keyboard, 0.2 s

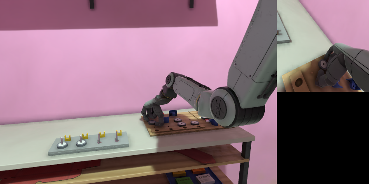R 58 371 862, -2 100 1, -63 -2 77, 28, tips 23 23 129, 22 89 130, 8 52 89, -13 48 80. Base. Camera 378, -1 23 97, 100 4 0

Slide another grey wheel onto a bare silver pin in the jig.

> x1 thumb -1 2 0 index 0 -1 0
